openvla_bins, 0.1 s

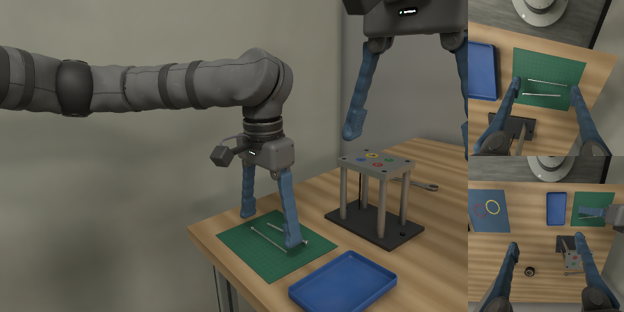R 205 -20 396, 10 94 34, -67 -19 71, 124. L 62 119 595, 9 94 34, -56 -24 80, 110. Camera 359, -10 -94 -34

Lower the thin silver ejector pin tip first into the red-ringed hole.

128 128 128 128 128 128 255 128 129 128 128 128 128 225
